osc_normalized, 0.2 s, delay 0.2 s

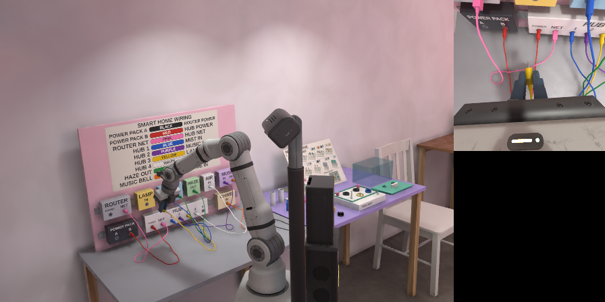R 581 -230 968, 43 -24 -87, -49 -87 0, 11. Base. Camera -231 1455 1691, 27 -93 -25, -96 -26 -6

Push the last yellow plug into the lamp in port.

[0.178, -0.133, -0.033, 0.004, 0.008, -0.040, 1.00, 0.000, 0.000, 0.000]
